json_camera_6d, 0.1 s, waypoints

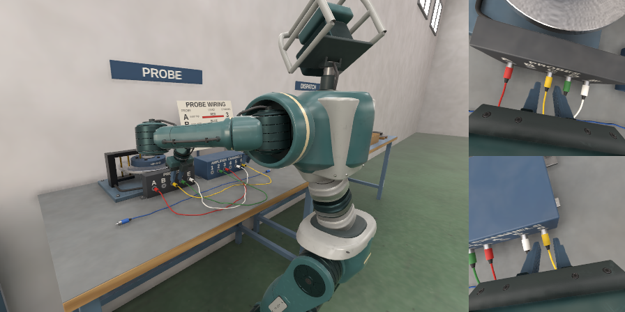R 69 33 1320, -29 79 54, 75 -16 65, 26. L -264 102 1000, -31 80 52, 71 -17 68, 26. Base. Camera 436, 1 -97 -26
{"right": {"position": [0.069, 0.033, 1.320], "rotation": [-0.597, -0.591, 0.543, 0.746, -0.160, 0.646], "gripper": 0.026}, "left": {"position": [-0.264, 0.102, 1.000], "rotation": [-0.635, -0.578, 0.513, 0.710, -0.174, 0.683], "gripper": 0.026}, "base": [0.000, 0.000, 0.000]}

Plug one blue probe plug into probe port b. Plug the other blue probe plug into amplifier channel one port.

{"right": {"position": [0.086, 0.014, 1.307], "rotation": [-0.457, -0.617, 0.641, 0.859, -0.118, 0.498], "gripper": 0.026}, "left": {"position": [-0.265, 0.083, 0.959], "rotation": [-0.747, -0.546, 0.379, 0.560, -0.208, 0.802], "gripper": 0.026}, "base": [0.000, 0.000, 0.000]}
